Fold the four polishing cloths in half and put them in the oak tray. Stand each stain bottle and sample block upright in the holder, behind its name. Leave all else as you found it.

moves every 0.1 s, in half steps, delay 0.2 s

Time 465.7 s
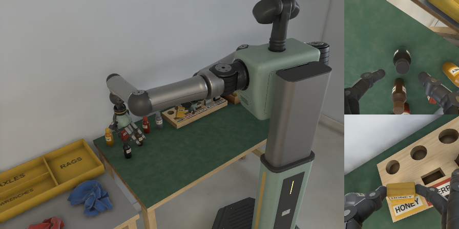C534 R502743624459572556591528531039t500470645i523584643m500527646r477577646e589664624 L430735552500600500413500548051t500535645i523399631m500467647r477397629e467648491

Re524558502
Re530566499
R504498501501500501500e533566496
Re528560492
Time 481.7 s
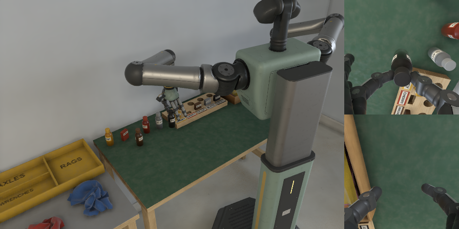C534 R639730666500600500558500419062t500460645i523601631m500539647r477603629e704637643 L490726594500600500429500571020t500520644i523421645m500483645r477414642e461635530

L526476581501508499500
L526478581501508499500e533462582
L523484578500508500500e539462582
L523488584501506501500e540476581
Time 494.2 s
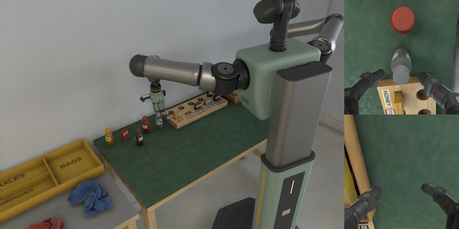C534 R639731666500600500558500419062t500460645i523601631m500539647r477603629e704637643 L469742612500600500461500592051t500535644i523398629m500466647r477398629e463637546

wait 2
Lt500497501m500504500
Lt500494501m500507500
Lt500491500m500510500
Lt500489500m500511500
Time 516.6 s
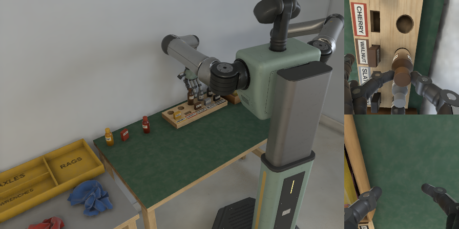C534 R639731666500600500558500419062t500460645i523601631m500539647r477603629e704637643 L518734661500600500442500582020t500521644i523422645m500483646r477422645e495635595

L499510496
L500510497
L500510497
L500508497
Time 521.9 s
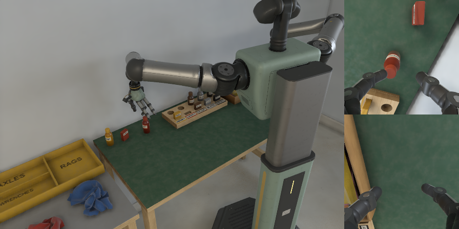C534 R639730666500600500558500419062t500460645i523601631m500539647r477603629e704637643 L441732601501600501422500563044t500532645i523398629m500470646r477398629e461636535

L435516454499488501500
L451524464500492503500
L469532477501496501500
L483532486
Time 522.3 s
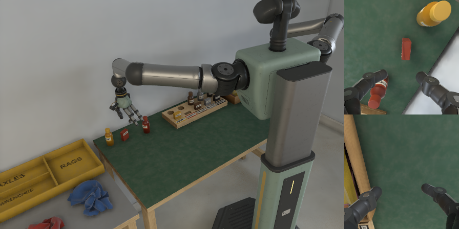C534 R639730666500600500558500419062t500460645i523601631m500539647r477603629e704637643 L424735591500600500417500556044t500532645i523398629m500470646r477398629e460639531

L492522491
L497512494
hold
hold
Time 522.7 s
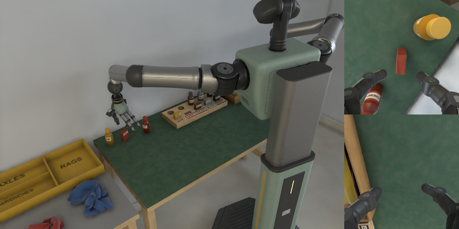C534 R639731666500600500558500419062t500460645i523601631m500539647r477603629e704637643 L420742588500600500417500555044t500532645i523398629m500470646r477398629e460641532

hold
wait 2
L504498501
hold
hold
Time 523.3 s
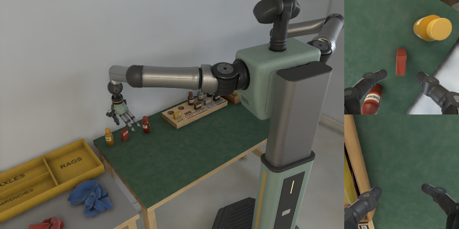C534 R639730666500600500558500419062t500460645i523601631m500539647r477603629e704637643 L420742588500600500417500555044t500532645i523398629m500470646r477398629e460642532

hold
L504506499
L504518499
L503530500499498501500
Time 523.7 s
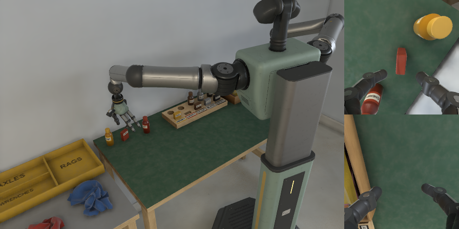C534 R639730666500600500558500419062t500460645i523601631m500539647r477603629e704637643 L421742589500600500417500555044t500532645i523398629m500470646r477398629e460642532

L504540499e503528517
L506540500e498530513
L504534499
L501522499
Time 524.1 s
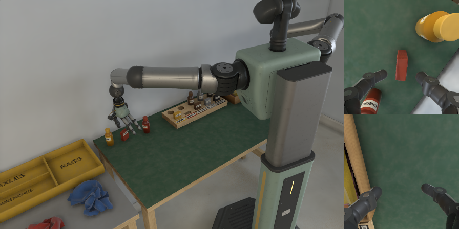C534 R639731666500600500558500419062t500460645i523601631m500539647r477603629e704637643 L421749589500600499416500555044t500532645i523398629m500470646r477398629e460645534

L501512499
L503504500
hold
hold
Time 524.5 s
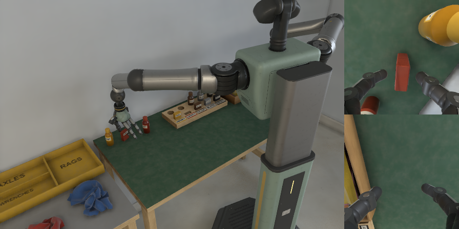C534 R639730666500600500558500419062t500460645i523601631m500539647r477603629e704637643 L421755589500600499416500555044t500532645i523398629m500470646r477398629e460648535

hold
Lt500497500m500503500
Lt500493500m500506500
Lt500490500m500509500
Lt500489500m500511500
Lt500489500m500511500
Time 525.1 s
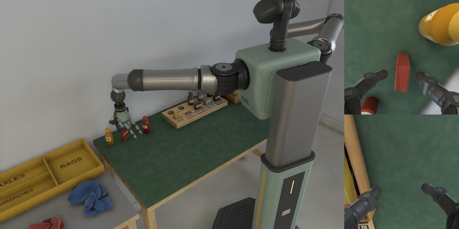C534 R639730666500600500558500419062t500460645i523601631m500539647r477603629e704637643 L421755589500600500416500555040t500530645i523398629m500472646r477398629e460648535

Lt500497499i500501501m500505499r500501501
Lt500500501i500499500m500500501r500499500
Lt500498499m500503499
Lt500493498i500504503m500511497r500504503
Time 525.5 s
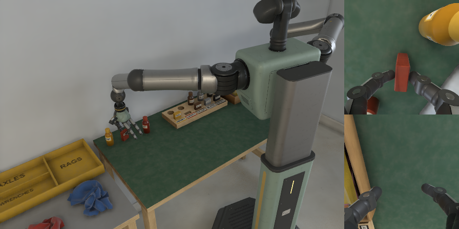C534 R639730666500600500558500419062t500460645i523601631m500539647r477603629e704637643 L421755589500600500416500555018t500519645i523398629m500483646r477398629e460648535

Lt500488496i500506505m500518493r500506505
Lt500487495i500507506m500518492r500506505
Li500505504r500506505
Li500504503r500506505
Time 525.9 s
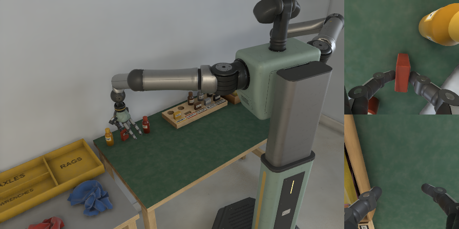C534 R639730666500600500558500419062t500460645i523601631m500539647r477603629e704637643 L421755589500600500416500555015t500518644i523403634m500485646r477401632e460648535

Li500504503r500507505
Lr500507504
Lr500507504
Lr500507504
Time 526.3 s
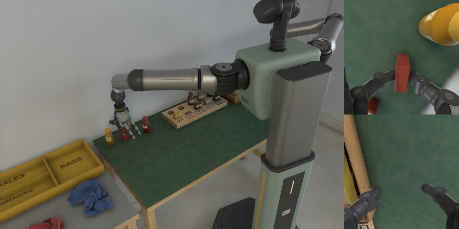C534 R639730666500600500558500419062t500460645i523601631m500539647r477603629e704637643 L421755589500600500416500555015t500518644i523409638m500485646r477407637e460648535

L503492497i500501501r500507504
L503484497r500507504
L506472494
L513464493
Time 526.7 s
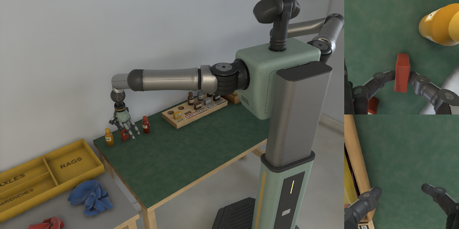C534 R639731666500600500558500419062t500460645i523601631m500539647r477603629e704637643 L421755589500600500416500555015t500518644i523411640m500485646r477416642e460648535

L527458490500504500500
L545460483500506500500
L565464478501508499500
L579464472501510499500
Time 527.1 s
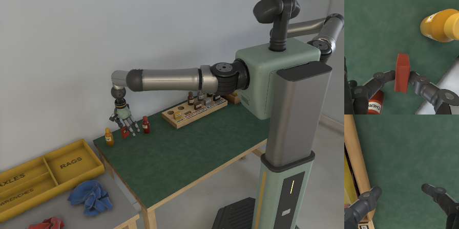C534 R639731666500600500558500419062t500460645i523601631m500539647r477603629e704637643 L424748587500600500417500556015t500518644i523411640m500485646r477421645e460645530

L585464473500512500500
L587466474499512499500
L586472491500512497500
L585480515500510497500
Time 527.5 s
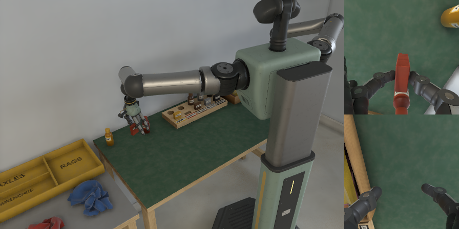C534 R639730666500600500558500419062t500460645i523601631m500539647r477603629e704637643 L440740582499600500421499562015t500517644i523411640m500485646r477421645e460645516

L585488532499510499500
L586492542500510500500
L583490545500508500500e497482557
L583490545500508500500e497478562
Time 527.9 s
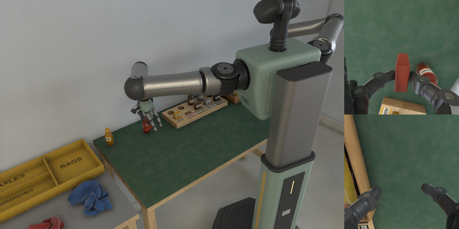C534 R639730666500600500558500419062t500460645i523601631m500539647r477603629e704637643 L458736584500600500427500568015t500517644i523411640m500485646r477421645e461644514

L579490549501508499500
L574494556500508497500
L566496564499508499500
L563498570500508500500
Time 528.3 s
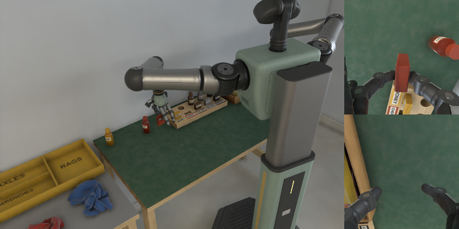C534 R639731666500600500558500419062t500460645i523601631m500539647r477603629e704637643 L476734595499600500431499572015t500517644i523411640m500485646r477421645e460641527

L563498570501508499500e520480595
L563496570501508499500e527472596
L560496570501508501500e532478592
L560498570500508500500e535488587
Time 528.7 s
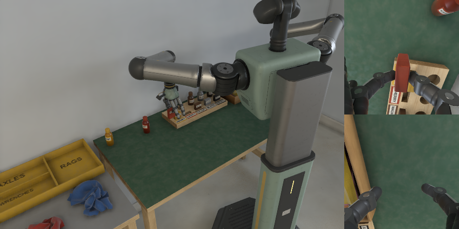C534 R639731666500600500558500419062t500460645i523601631m500539647r477603629e704637643 L490734610500600500435500576015t500517644i523411640m500485646r477421645e463638546

L560500570501508499500
L559506568501506499500
L552514558
L538524541501502501500
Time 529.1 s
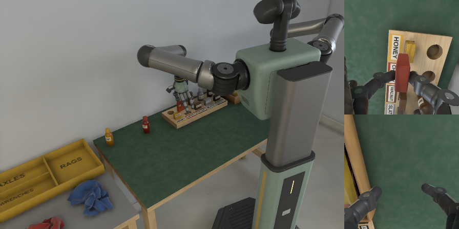C534 R639731666500600500558500419062t500460645i523601631m500539647r477603629e704637643 L504734625500600500440500580015t500517644i523411640m500485646r477421645e470634566

L521532521
L508536506
L500530500
L497520497
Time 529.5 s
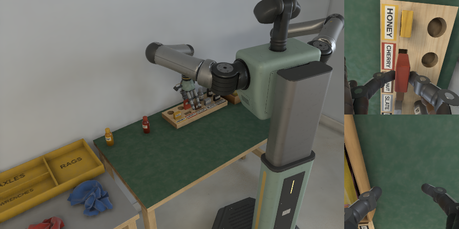C534 R639731666500600500558500419062t500460645i523601631m500539647r477603629e704637643 L512739635500600500442500581015t500517644i523411640m500485646r477421645e477637578

L500508497
hold
hold
hold
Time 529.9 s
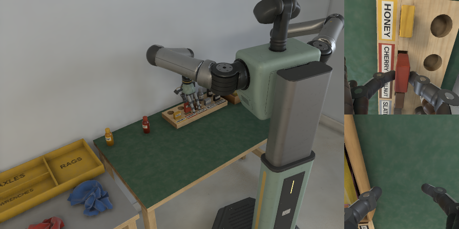C534 R639731666500600500558500419062t500460645i523601631m500539647r477603629e704637643 L512744636500600500442500581015t500517644i523411640m500485646r477421645e478640579

hold
hold
L497498497
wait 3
L500502497
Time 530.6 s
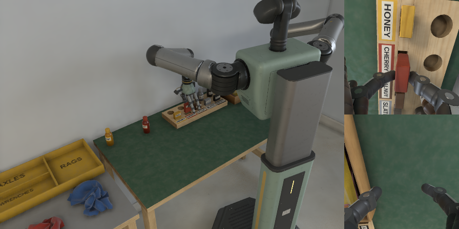C534 R639731666500600500558500419062t500460645i523601631m500539647r477603629e704637643 L512744635500600500442500581015t500517644i523411640m500485646r477421645e478640578

L500504497500496500500
L499508499
L499508499500498500500
L500508497
L500508497
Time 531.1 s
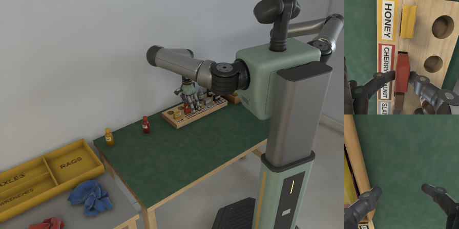C534 R639731666500600500558500419062t500460645i523601631m500539647r477603629e704637643 L512746636500600500440500580015t500517644i523411640m500485646r477421645e478641579

L500508497
L500508497
L500510497
L500512497
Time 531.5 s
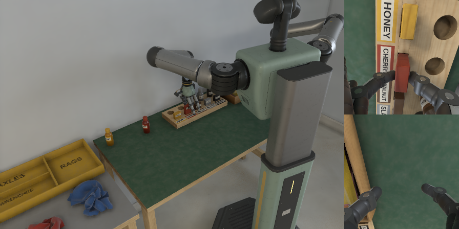C534 R639731666500600500558500419062t500460645i523601631m500539647r477603629e704637643 L512748635500600500440500580015t500517644i523411640m500485646r477421645e478642579

L501510499
L500508500
L499508499
L500508497
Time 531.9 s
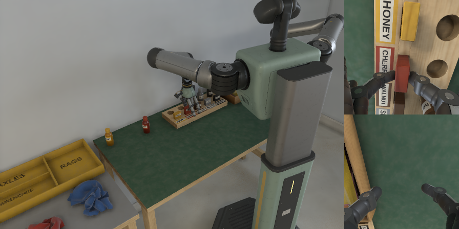C534 R639731666500600500558500419062t500460645i523601631m500539647r477603629e704637643 L512750635500600500440500580015t500517644i523411640m500485646r477421645e478644579

L500508497
L500506497
hold
L500500497
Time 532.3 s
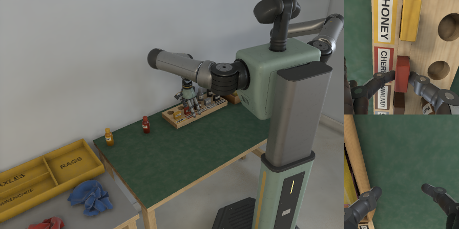C534 R639731666500600500558500419062t500460645i523601631m500539647r477603629e704637643 L512752636500600500440500580015t500517644i523411640m500485646r477421645e478645580

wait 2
Lt500494498m500509497
Lt500501500m500501500
Lm500499500
Lt500501500
Lm500499500
Lt500501500
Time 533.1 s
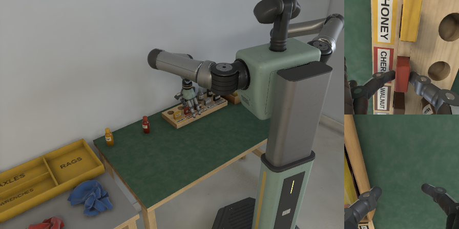C534 R639731666500600500558500419062t500460645i523601631m500539647r477603629e704637643 L512753636500600500440500580017t500519644i523411640m500484646r477421645e478645580

Lt500505500i500499499m500495500r500498499
Lt500511500i500493495m500489500r500488493
Lt500513500i500492494m500487500r500486492
Lt500513500i500492493m500487500r500487491
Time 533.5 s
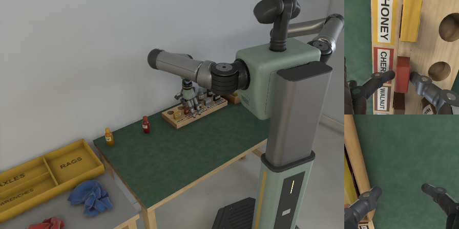C534 R639731666500600500558500419062t500460645i523601631m500539647r477603629e704637643 L512753635500600500440500580023t500522644i523411640m500481646r477420644e478645580

Lt500508500i500493494r500488491
Li500492493r500490492
hold
Li500493494r500496497
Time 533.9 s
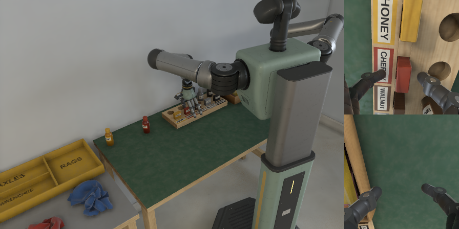C534 R639731666500600500558500419062t500460645i523601631m500539647r477603629e704637643 L512753635500600500440500580049t500534645i523404635m500467646r477403634e478645580

L500492497i500496496e503494503
L500482497e501488501
L500468497i500499499e497478497
L499452499
